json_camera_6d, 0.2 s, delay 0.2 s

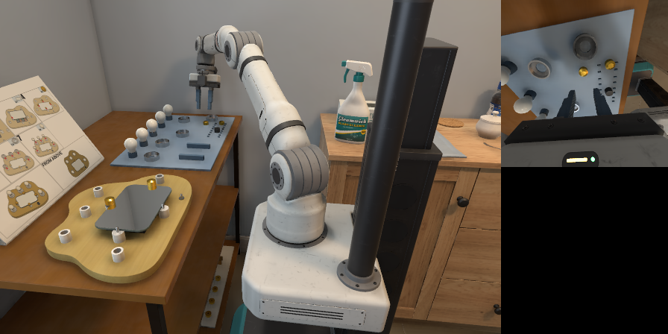R -181 -237 1313, -6 98 19, 98 9 -16, 34. Base. Camera 1261, 0 -89 -46
{"arm": {"position": [-0.181, -0.237, 1.313], "rotation": [0.177, -0.177, 0.968, 0.982, 0.092, -0.163], "gripper": 0.034}, "base": [0.000, 0.000, 0.000]}

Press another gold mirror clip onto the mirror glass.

{"arm": {"position": [-0.180, -0.209, 1.341], "rotation": [0.178, -0.183, 0.967, 0.982, 0.093, -0.163], "gripper": 0.034}, "base": [0.000, 0.000, 0.000]}
